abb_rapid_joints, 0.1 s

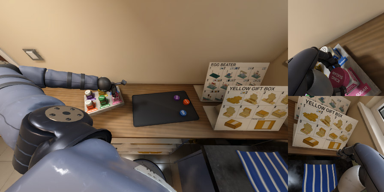R joints 58 105 -33 132 -86 73 -146, 378 -381 370, 0 0 -100, 100 0 0, 96, tips 15 -12 123, 21 106 124, 4 106 125, -13 107 122, -28 104 102. L joints 43 95 -74 126 33 -64 101, 382 481 99, -1 0 -100, -69 -73 0, 37, tips 15 -21 124, 23 -73 125, 6 -73 125, -9 -41 58, -21 -40 52. Torso joints 838. Base. Head 34 50. Camera 113 42 635, 53 35 -77, 55 -83 0
T_ROB_R: MoveAbsJ [58.2,105.0,-32.6,131.6,-86.3,72.8,-145.8], vmax, fine, tool0;
T_ROB_R: g_MoveTo 96.0;
T_ROB_R: Set_thumb [14.9,-12.0,123.1];
T_ROB_R: Set_index [21.1,105.6,124.2];
T_ROB_R: Set_middle [4.0,106.3,125.3];
T_ROB_R: Set_ring [-12.5,106.7,121.6];
T_ROB_R: Set_little [-28.2,104.4,102.2];
T_ROB_L: MoveAbsJ [43.3,95.3,-74.5,125.7,32.7,-63.9,100.5], vmax, fine, tool0;
T_ROB_L: g_MoveTo 37.2;
T_ROB_L: Set_thumb [15.4,-20.6,124.2];
T_ROB_L: Set_index [23.5,-73.1,125.4];
T_ROB_L: Set_middle [5.5,-72.5,125.0];
T_ROB_L: Set_ring [-9.4,-40.7,57.5];
T_ROB_L: Set_little [-21.0,-40.0,52.4];
Set_torso [838.4];
Set_base [0.0,0.0,0.0];
Set_head [33.5,50.4];

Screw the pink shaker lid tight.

T_ROB_L: MoveAbsJ [39.8,101.9,-75.2,123.2,32.5,-38.8,79.9], vmax, fine, tool0;
T_ROB_L: g_MoveTo 22.8;
T_ROB_L: Set_thumb [17.5,-48.8,116.1];
T_ROB_L: Set_index [22.0,-58.3,122.2];
T_ROB_L: Set_middle [5.5,-58.3,120.3];
T_ROB_L: Set_ring [-10.4,-41.6,56.8];
T_ROB_L: Set_little [-20.6,-40.1,52.3];
